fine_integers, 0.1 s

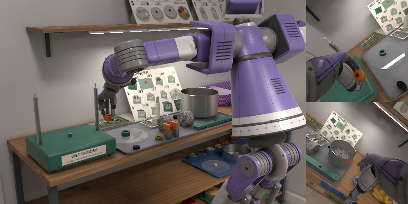R 380 -421 291, 0 0 -100, 99 14 0, 96, tips 15 -12 123, 21 106 124, 4 106 125, -13 107 122. L 396 424 174, 0 -1 -100, -100 -6 0, 38, tips 15 -19 124, 24 -71 125, 7 -71 125, -10 -42 56. Base. Camera -909 1011 610, 82 -51 -26, -53 -85 0
37973,-42111,29073,20554,23732,12,9600,1495,-1207,12305,2112,10566,12424,394,10634,12532,-1255,10670,12162,39573,42402,17376,22859,-21473,78,3763,1520,-1853,12430,2405,-7121,12549,668,-7109,12537,-1012,-4222,5579,0,0,0

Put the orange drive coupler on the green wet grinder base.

37985,-42110,29069,20567,23698,13,9600,1492,-1200,12307,2112,10562,12425,393,10631,12533,-1256,10666,12164,40303,48113,17176,22827,-21632,67,2278,1594,-3108,12250,2351,-6592,12444,656,-6521,12352,-1010,-4226,5572,0,1,0
